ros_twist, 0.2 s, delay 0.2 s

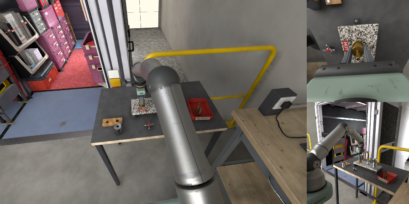R 682 115 104, 0 0 -100, 100 0 0, 34. Base. Head -8 44. Camera 13 138 736, 71 -10 -70, -15 -99 0

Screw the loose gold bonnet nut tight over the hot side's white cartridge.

twist: {linear: {x: 0.003, y: 0.000, z: 0.004}, angular: {x: 0.00, y: 0.00, z: -2.20}}
gripper: {position: 0.000}
cmd_vel: {linear: {x: 0.000, y: 0.000}, angular: {z: 0.00}}
head: {pan: 0.00, tilt: 0.00}
